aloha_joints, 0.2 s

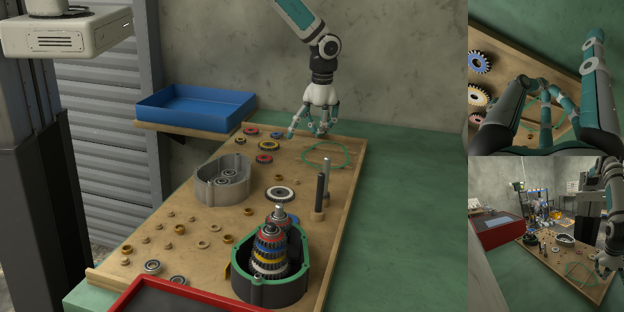R joints -16 75 60 0 45 59, 703 190 48, 0 0 -100, 73 -68 0, 8, tips 0 -12 146, 95 -31 143, 7 9 147, -7 9 147, -94 -31 142. Torso joints 837. Base. Camera 527 -1002 527, -6 90 -43, 100 6 0
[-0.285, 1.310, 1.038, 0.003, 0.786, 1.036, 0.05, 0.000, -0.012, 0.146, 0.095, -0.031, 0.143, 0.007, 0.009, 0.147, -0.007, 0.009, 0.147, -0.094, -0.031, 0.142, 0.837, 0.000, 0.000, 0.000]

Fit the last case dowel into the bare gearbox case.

[-0.262, 1.196, 1.224, 0.003, 0.716, 1.013, 0.00, 0.000, -0.005, 0.143, 0.100, -0.032, 0.140, 0.004, 0.005, 0.144, -0.004, 0.004, 0.144, -0.089, -0.029, 0.145, 0.837, 0.000, 0.000, 0.000]
